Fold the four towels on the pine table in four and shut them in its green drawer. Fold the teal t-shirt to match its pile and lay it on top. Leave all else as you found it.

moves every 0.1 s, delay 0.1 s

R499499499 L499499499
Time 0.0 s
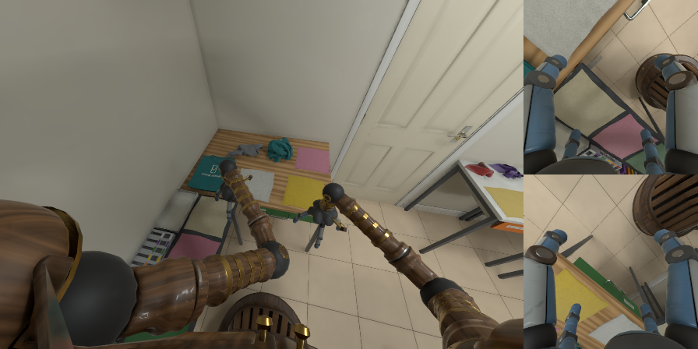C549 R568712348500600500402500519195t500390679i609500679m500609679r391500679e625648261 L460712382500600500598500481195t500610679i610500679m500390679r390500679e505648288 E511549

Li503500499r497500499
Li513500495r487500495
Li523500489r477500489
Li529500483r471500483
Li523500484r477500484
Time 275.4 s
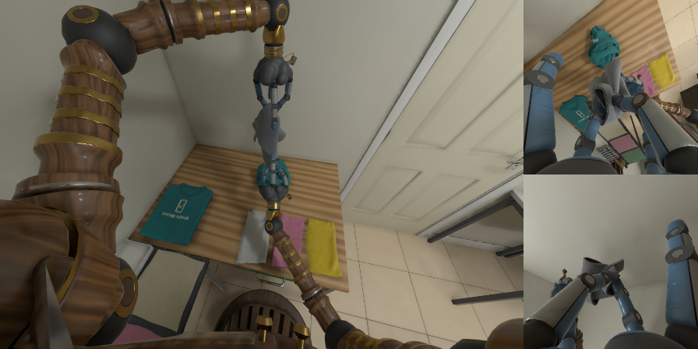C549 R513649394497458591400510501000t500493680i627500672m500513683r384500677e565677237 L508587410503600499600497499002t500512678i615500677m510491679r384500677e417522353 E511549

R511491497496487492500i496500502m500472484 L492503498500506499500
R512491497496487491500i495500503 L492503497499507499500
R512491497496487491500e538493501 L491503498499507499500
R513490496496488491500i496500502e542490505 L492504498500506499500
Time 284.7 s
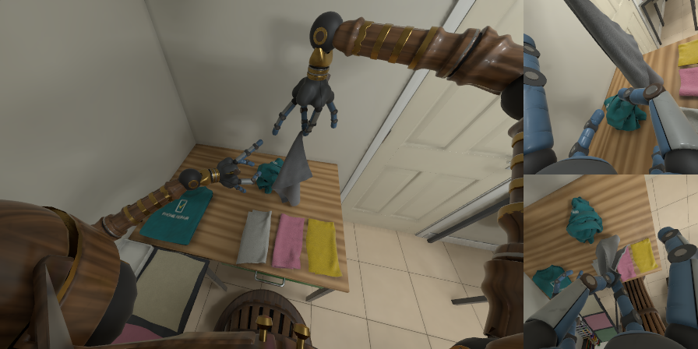C549 R539595390500600500519500402000t500496678i615500677m498514684r384500677e616529319 L491648384583526549550501414044t500532679i646500658m500468679r354500658e356634279 E511549

L511512493505498490500e493485515
L510511494505498491500e486463538
L511509492505500491500e490461545
L510508493505501492500e499476536
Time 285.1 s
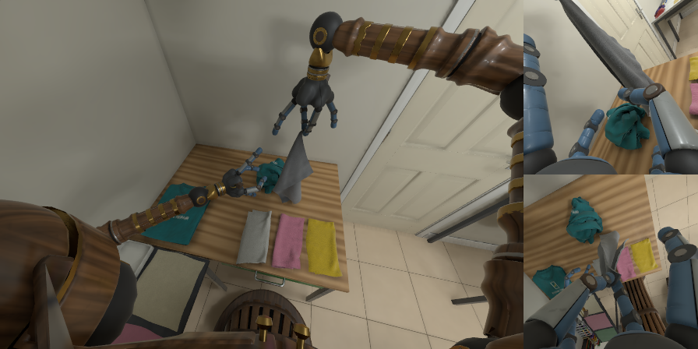C549 R539595390500600500519500402000t500496678i615500677m498515684r384500677e616529319 L497653381585508552552501415044t500532679i646500658m500468679r354500658e352623290 E511549

L508504493503501494500e503490522
Le503497510
hold
hold
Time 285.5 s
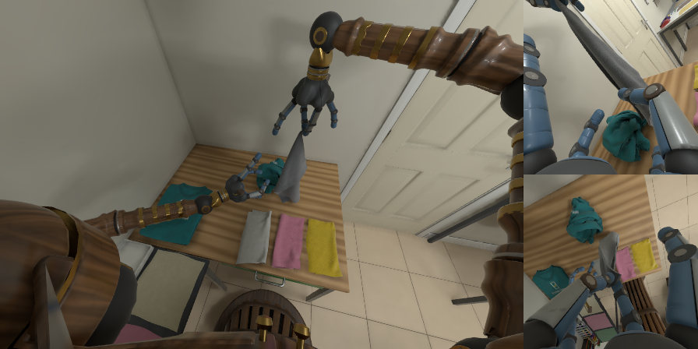C549 R539595389500600500519500402000t500496678i615500677m498515684r384500677e616529318 L499655379586500552552500414044t500532679i646500658m500468679r354500658e353621294 E511549

hold
hold
hold
hold
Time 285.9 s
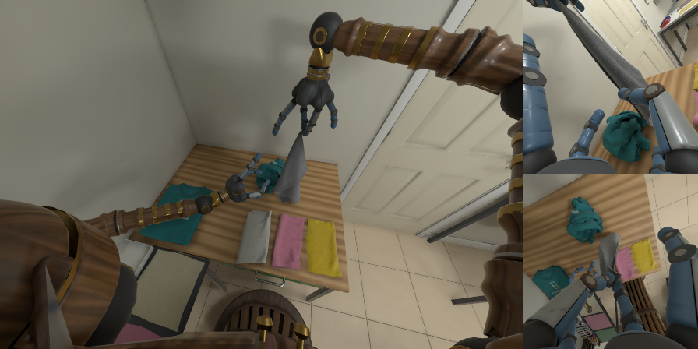C549 R539595390500600500519500402000t500496678i615500677m498515684r384500677e616529318 L499655380586500551551500414044t500532679i646500658m500468679r354500658e353621294 E511549

L501499498501500500500
hold
hold
hold
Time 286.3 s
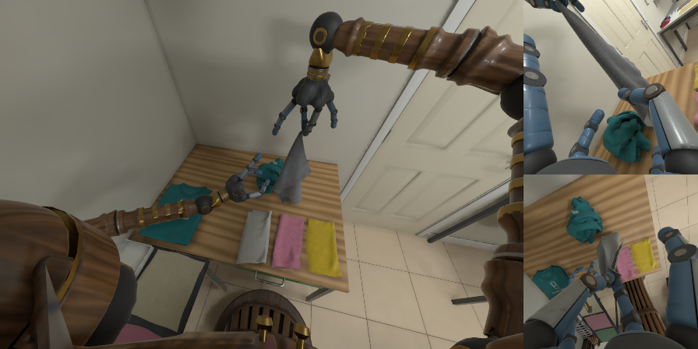C549 R539595389500600500519500402000t500496678i615500677m498515684r384500677e616529318 L499655379586500552552500414044t500532679i646500658m500468679r354500658e353621294 E511549

hold
hold
hold
hold
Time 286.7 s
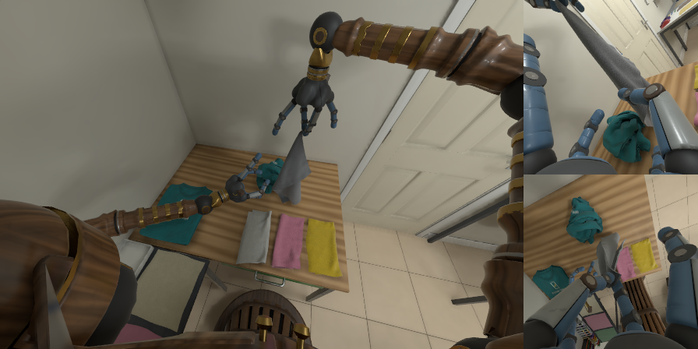C549 R539595389500600500519500402000t500496678i615500677m498515684r384500677e616529318 L499655379586500551551500414044t500532679i646500658m500468679r354500658e353621294 E511549

hold
hold
hold
hold
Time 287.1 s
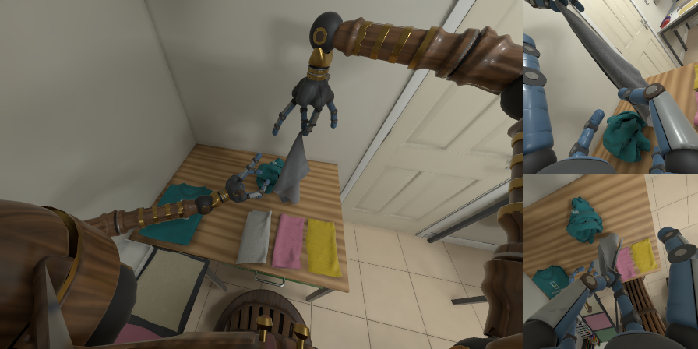C549 R539595389500600500519500402000t500496678i615500677m498515684r384500677e616529318 L499655379586500551551500414044t500532679i646500658m500468679r354500658e353621294 E511549

hold
hold
hold
hold
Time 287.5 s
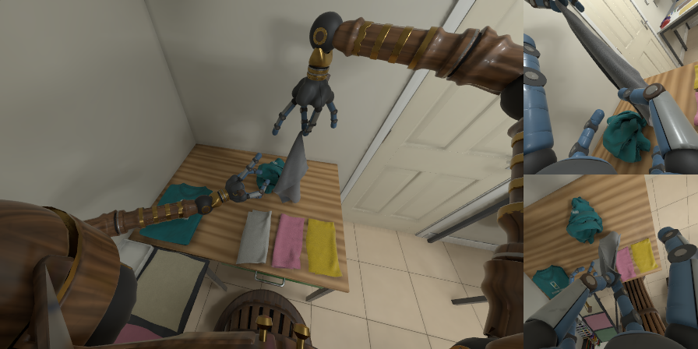C549 R539595389500600500519500402000t500496678i615500677m498515684r384500677e616529318 L499655379586500551551500414044t500532679i646500658m500468679r354500658e353621294 E511549

hold
hold
hold
hold
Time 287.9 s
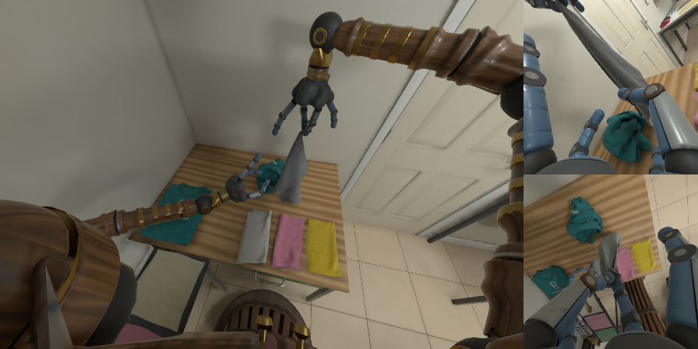C549 R539595389500600500519500402000t500496678i615500677m498515685r384500677e616529318 L499655379586500551551500414044t500532679i646500658m500468679r354500658e353621294 E511549

hold
hold
hold
hold
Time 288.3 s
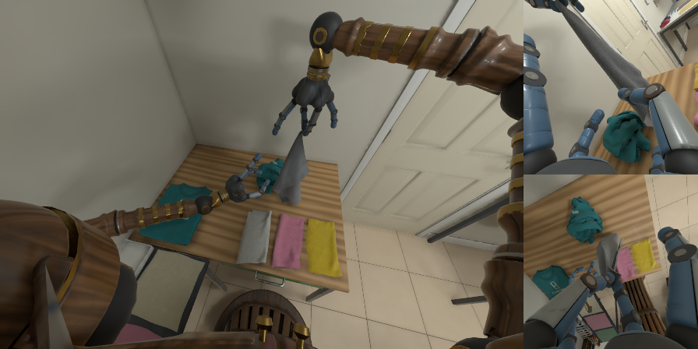C549 R539595389500600500519500402000t500496678i615500677m498515685r384500677e616529318 L499655379586500551551500414044t500532679i646500658m500468679r354500658e353621294 E511549

hold
hold
hold
hold
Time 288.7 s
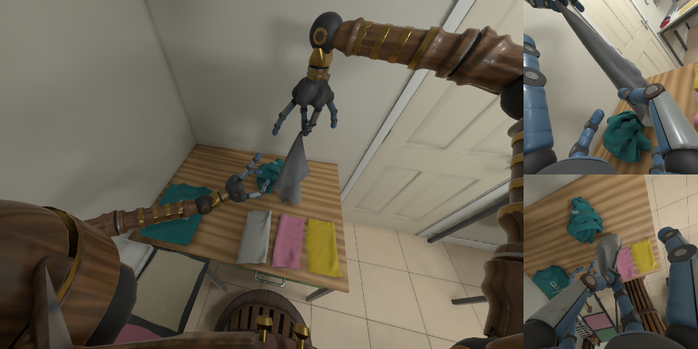C549 R539595389500600500519500402000t500496678i615500677m498515685r384500677e616529318 L499655379586500551551500414044t500532679i646500658m500468679r354500658e353621294 E511549

hold
hold
hold
hold
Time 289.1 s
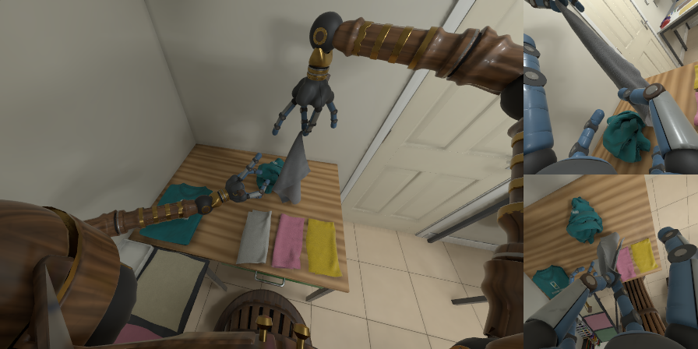C549 R539595389500600500519500402000t500496678i615500677m498515685r384500677e616529318 L499655379586500551551500414044t500532679i646500658m500468679r354500658e353621294 E511549

hold
hold
hold
hold
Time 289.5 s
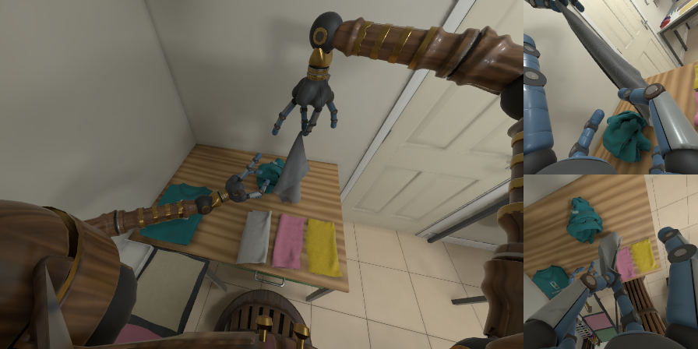C549 R539595389500600500519500402000t500496678i615500677m498515685r384500677e616529318 L499655379586500551551500414044t500532679i646500658m500468679r354500658e353621294 E511549

hold
hold
hold
hold
